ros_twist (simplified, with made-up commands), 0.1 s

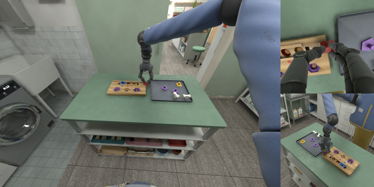R 860 -8 60, -1 -2 -100, -20 -98 3, 7, tips 0 -16 176, 15 13 178, -15 15 178. Base. Camera 142 1 556, 74 4 -67, 6 -100 0

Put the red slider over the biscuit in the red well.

twist: {linear: {x: 0.003, y: 0.050, z: -0.003}, angular: {x: 0.00, y: 0.00, z: 0.00}}
gripper: {position: 0.000}
thumb: {thumb_x: 0.000, thumb_y: 0.000, thumb_z: 0.000}
index: {index_x: 0.000, index_y: 0.000, index_z: 0.000}
middle: {middle_x: 0.000, middle_y: 0.000, middle_z: 0.000}
cmd_vel: {linear: {x: 0.000, y: 0.000}, angular: {z: 0.00}}
